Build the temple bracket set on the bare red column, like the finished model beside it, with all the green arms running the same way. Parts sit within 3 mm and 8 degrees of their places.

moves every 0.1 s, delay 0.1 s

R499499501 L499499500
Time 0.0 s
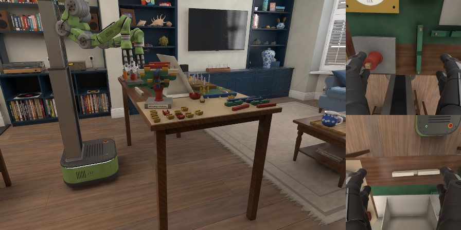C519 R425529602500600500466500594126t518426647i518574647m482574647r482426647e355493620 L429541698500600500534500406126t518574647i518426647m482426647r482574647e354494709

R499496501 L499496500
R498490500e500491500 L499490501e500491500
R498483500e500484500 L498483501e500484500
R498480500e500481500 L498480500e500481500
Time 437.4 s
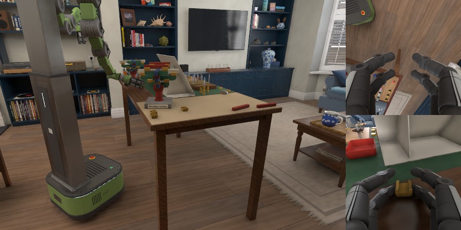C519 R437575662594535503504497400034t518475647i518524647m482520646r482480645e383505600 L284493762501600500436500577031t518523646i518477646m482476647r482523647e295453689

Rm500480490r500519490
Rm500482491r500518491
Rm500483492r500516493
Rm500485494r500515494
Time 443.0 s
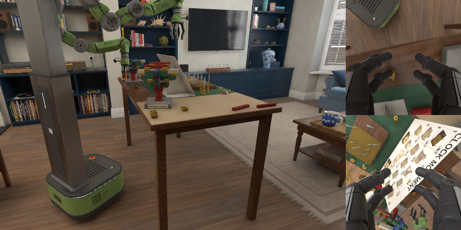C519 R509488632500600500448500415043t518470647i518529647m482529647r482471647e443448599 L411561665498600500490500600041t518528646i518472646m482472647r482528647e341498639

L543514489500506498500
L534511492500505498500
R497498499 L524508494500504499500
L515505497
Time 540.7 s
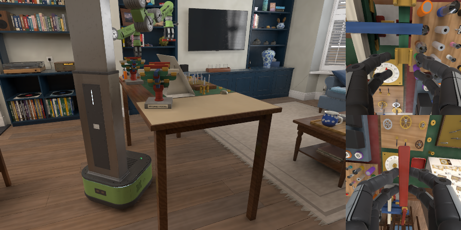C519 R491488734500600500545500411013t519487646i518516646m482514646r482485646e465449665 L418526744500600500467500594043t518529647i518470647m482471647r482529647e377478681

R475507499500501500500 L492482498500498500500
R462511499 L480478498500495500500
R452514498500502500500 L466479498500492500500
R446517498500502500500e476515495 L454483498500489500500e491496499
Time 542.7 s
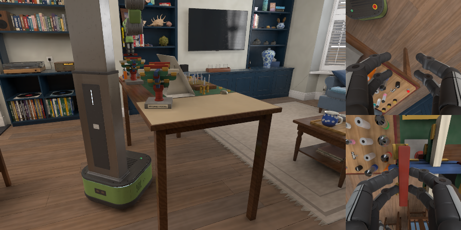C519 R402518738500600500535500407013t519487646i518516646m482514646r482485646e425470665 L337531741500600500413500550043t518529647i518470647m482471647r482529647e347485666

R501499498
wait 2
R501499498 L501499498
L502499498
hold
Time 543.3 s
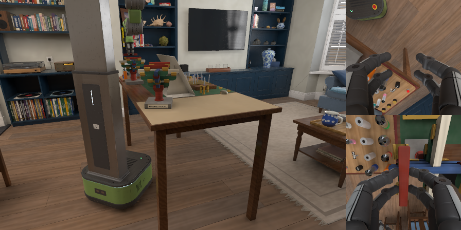C519 R402518738500600500536500407013t519487646i518516646m482514646r482485646e425470665 L337531741500600500413500550043t518529647i518470647m482471647r482529647e347485666

hold
R501499498 L501499499
hold
R501501500
R501505502500499500500
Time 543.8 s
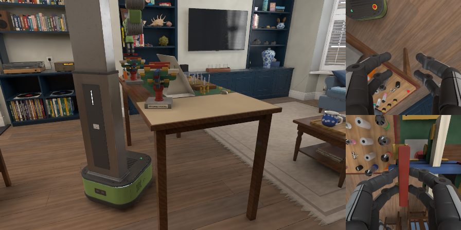C519 R403518738500600500536500407013t519487646i518516646m482514646r482485646e425470665 L337531741500600500413500550043t518529647i518470647m482471647r482529647e347485666

R500507502
R500507501500499500500
R501506500
R501506499
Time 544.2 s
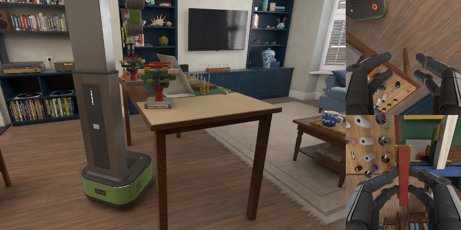C519 R403522739500600500537500407013t519487646i518516646m482514646r482485646e424471666 L337531741500600500413500550043t518529647i518470647m482471647r482529647e347485666

hold
R500501498
hold
hold
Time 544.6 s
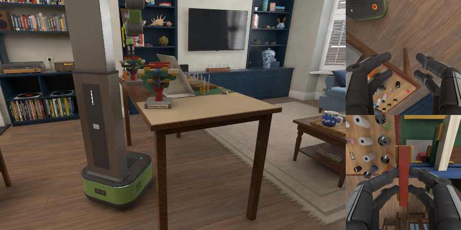C519 R402523739500600500537500407013t519487646i518516646m482514646r482485646e424472666 L337531741500600500413500550043t518529647i518470647m482471647r482529647e347485666

hold
Rt500505498i500492498m500493498r500505499
Rt500499500i500499500m500499500r500501500
Ri500501500m500501500r500499500
Rt500499500i500502500m500502500r500499500
Rt500499500i500502500m500502500r500498500
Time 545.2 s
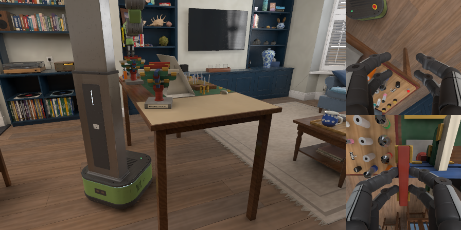C519 R402523739500600500537500407016t519485647i518517647m482516647r482484646e424472666 L337531741500600500413500550043t518529647i518470647m482471647r482529647e347485666

Rt500498500i500503500m500503500r500497500
Rt500492500i500506500m500506500r500493500
Ri500505500r500494500
Rr500496500
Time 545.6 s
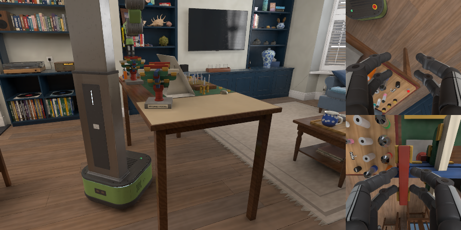C519 R402523739500600500537500407028t519479647i518522647m482521647r482478646e424472666 L337531741500600500413500550043t518529647i518470647m482471647r482529647e347485666

Rm500502500
hold
Rm500501500
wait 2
R501491498
R501481498
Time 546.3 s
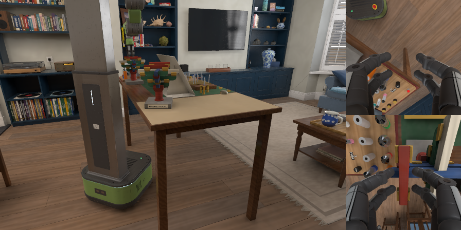C519 R403522739500600500537500407031t519477647i518523647m482523647r482477646e424471666 L337531741500600500413500550043t518529647i518470647m482471647r482529647e347485666

R501470498
R501461498
R501454499
R501451499
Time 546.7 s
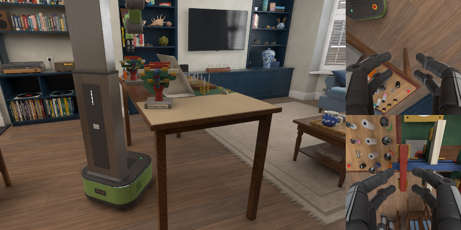C519 R403506739500600500537500407031t519477647i518523647m482523647r482477646e424462667 L337531741500600500413500550043t518529647i518470647m482471647r482529647e347485666

R500456498
R500463498
R501473498
R501481498
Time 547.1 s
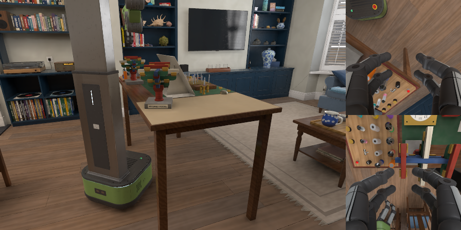C519 R402491739500600500537500407031t519477647i518523647m482523647r482477646e424453668 L337531741500600500413500550043t518529647i518470647m482471647r482529647e347485666

R501490498
hold
hold
hold
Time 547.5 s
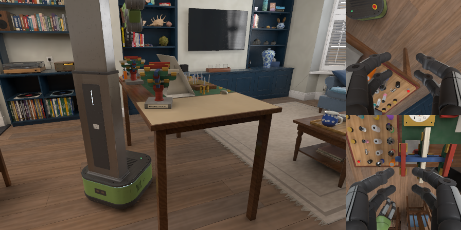C519 R403488739500600500537500407031t519477647i518523647m482523647r482477646e424448668 L337531741500600500413500550043t518529647i518470647m482471647r482529647e347485666

hold
hold
hold
hold
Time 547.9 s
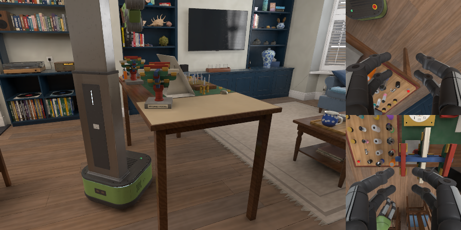C519 R402488739500600500537500407031t519477647i518523647m482523647r482477646e424448668 L337531741500600500413500550043t518529647i518470647m482471647r482529647e347485666

hold
hold
hold
hold
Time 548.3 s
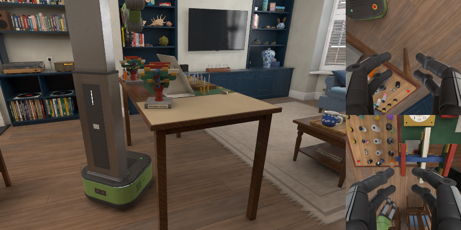C519 R402488739500600500537500407031t519477647i518523647m482523647r482477646e424448668 L337531741500600500413500550043t518529647i518470647m482471647r482529647e347485666

done
